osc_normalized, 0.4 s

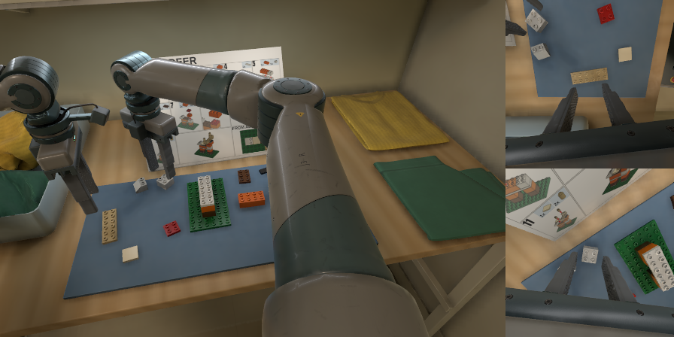R 693 -3 62, -1 0 -100, -59 -80 1, 48. L 561 121 110, 0 0 -100, -97 -24 0, 48. Camera 94 -183 585, 74 -7 -67, -10 -100 -1

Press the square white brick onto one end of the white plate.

[-0.002, 0.002, -0.041, 0.000, 0.000, 0.000, 0.25, -0.002, 0.000, 0.001, 0.000, 0.000, 0.000, 0.26]
